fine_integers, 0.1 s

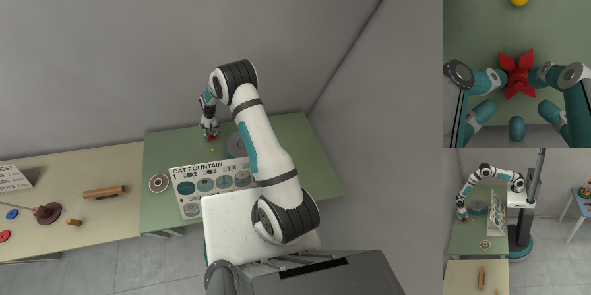R 637 130 74, 0 0 -100, 83 55 0, 45, tips 0 -30 146, 29 -9 146, 18 25 146, -18 25 146, -29 -10 146. Base. Head -10 60. Camera 10 177 956, 49 -9 -87, -17 -98 0
63694,12983,7377,-14884,-27647,71,4477,0,-2994,14637,2855,-898,14630,1778,2505,14618,-1813,2453,14611,-2938,-965,14644,0,0,0,-1749,10453

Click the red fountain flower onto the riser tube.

63778,13026,7166,-14896,-27675,-32,4496,0,-3004,14637,2859,-923,14616,1763,2500,14622,-1815,2436,14615,-2933,-966,14650,-10,16,1,-1748,10446
